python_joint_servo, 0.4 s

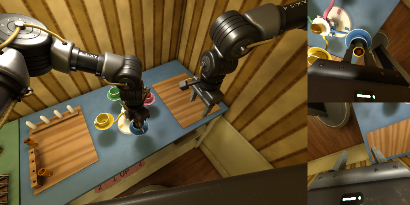R joints 112 35 -115 132 -69 6 -100, 410 -234 1080, 0 0 -100, 97 24 0, 70. L joints 96 -2 -116 99 -63 2 -43, 444 8 967, -1 0 -100, -80 -60 1, 31. Torso joints 847. Base. Camera 123 -12 1534, 59 -9 -80, -16 -99 0
right.servo_j([1.959, 0.612, -2.006, 2.299, -1.211, 0.101, -1.743])
right.gripper.move(0.070)
left.servo_j([1.669, -0.034, -2.022, 1.733, -1.103, 0.031, -0.751])
left.gripper.move(0.031)
torso.move(0.847)
base.move(0.000, 0.000, 0.000)

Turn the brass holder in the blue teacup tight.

right.servo_j([1.974, 0.615, -1.999, 2.305, -1.214, 0.117, -1.739])
left.servo_j([1.765, -0.071, -2.120, 1.767, -0.981, 0.086, -1.507])
left.gripper.move(0.021)
torso.move(0.841)
